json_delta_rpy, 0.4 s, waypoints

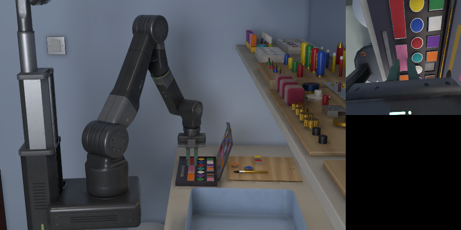R 383 283 44, 0 0 -100, 99 -14 0, 17. Base. Camera 182 -1568 731, 7 97 -25, 100 -7 -2

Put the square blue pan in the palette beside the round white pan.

{"arm": {"position": {"x": 39.9, "y": -129.9, "z": 69.8}, "rotation": {"roll": 1.8, "pitch": -0.5, "yaw": 9.1}, "grip": 0.34}, "base": {"forward": -0.2, "left": 0.1, "turn_left": 0.0}}
